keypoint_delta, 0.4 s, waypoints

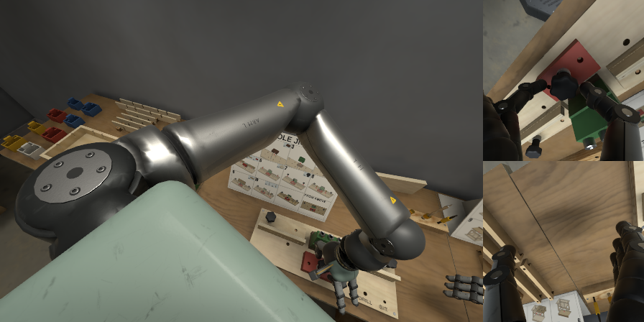R 628 611 -14, 0 100 0, -75 0 66, 126, tips 0 -75 145, 23 74 147, 0 74 147, -23 74 147. L 250 639 86, 0 100 0, -33 0 94, 43, tips 0 31 144, 23 -102 129, 0 -30 147, -23 -100 131. Base. Head 42 53. Camera 732, 0 80 61, 100 0 0

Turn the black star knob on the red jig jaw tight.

R500500500t500500500i500500500m500500500r500500500 L500500501458501465541501533t500500500i500500500m500500500r500496497 B500500500 E500500
